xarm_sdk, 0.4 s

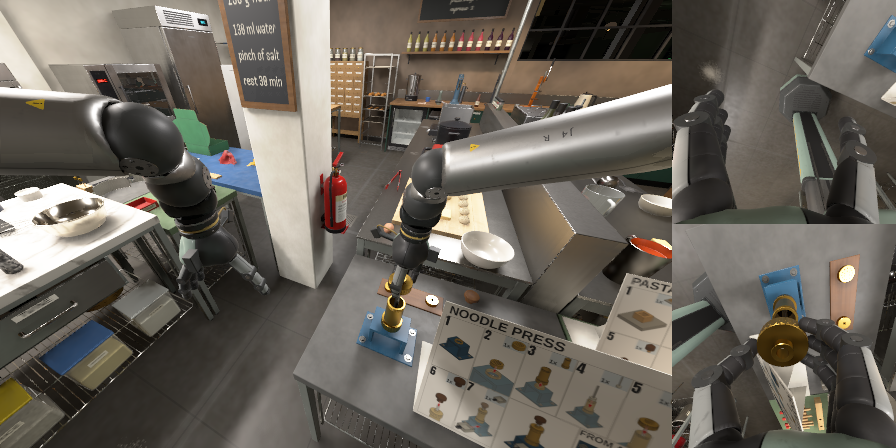R 517 -123 274, 1 1 -100, 89 -45 0, 52, tips 0 -37 145, 23 25 146, 0 33 147, -23 24 146. L 414 252 345, 0 0 -100, 0 -100 0, 126, tips 0 76 145, 23 -74 147, 0 -74 147, -23 -74 147. Base. Camera 141 7 715, 80 7 -59, 8 -100 0
right.set_servo_cartesian([516.7, -123.2, 274.0, 179.9, -0.4, 63.0])
right.set_gripper_position(353)
right.move_thumb(0.0, -37.2, 144.7)
right.move_index(23.0, 25.2, 146.5)
right.move_middle(0.0, 32.9, 146.9)
right.move_ring(-23.0, 24.4, 146.1)
left.set_servo_cartesian([414.1, 251.5, 345.0, 180.0, 0.1, 0.0])
left.set_gripper_position(850)
left.move_thumb(0.0, 75.7, 144.9)
left.move_index(23.0, -74.1, 146.5)
left.move_middle(0.0, -74.1, 146.5)
left.move_ring(-23.0, -74.1, 146.5)
base.move(0.0, 0.0, 0.0)

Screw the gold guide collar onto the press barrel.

right.set_servo_cartesian([516.7, -124.9, 270.6, 180.4, -0.1, 65.3])
right.set_gripper_position(255)
right.move_thumb(0.0, -26.5, 142.9)
right.move_index(23.0, 20.3, 145.4)
right.move_middle(0.0, 23.7, 145.5)
right.move_ring(-23.0, 20.8, 145.3)
left.set_servo_cartesian([415.6, 252.7, 344.1, 180.0, 0.1, 0.0])
base.move(-0.1, 0.1, 0.0)
